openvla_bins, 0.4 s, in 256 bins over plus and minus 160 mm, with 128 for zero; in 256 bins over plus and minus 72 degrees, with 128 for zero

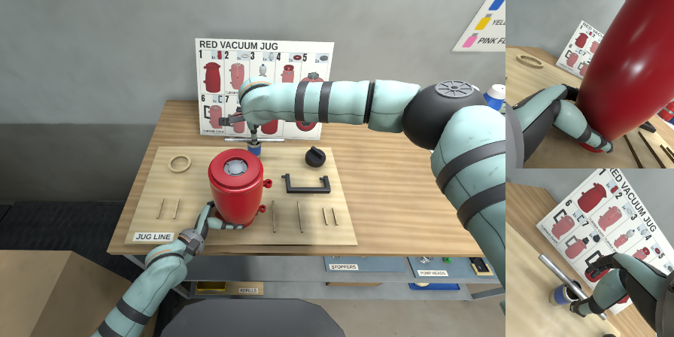R 5 -102 645, 2 61 79, 1 -79 61, 55, tips 13 5 104, 20 73 105, 5 74 105. L -44 109 585, 93 -8 37, 30 76 -58, 79, tips 11 4 105, 17 -89 103, 3 -86 106. Base. Head 0 48. Camera 1419, 0 -61 -79

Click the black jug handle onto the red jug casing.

128 128 128 128 128 128 176 128 128 128 128 128 128 128 128 128 128 128 128 128 128 128 255 127 142 127 128 120 126 128 118 127 128 128 128 128 128
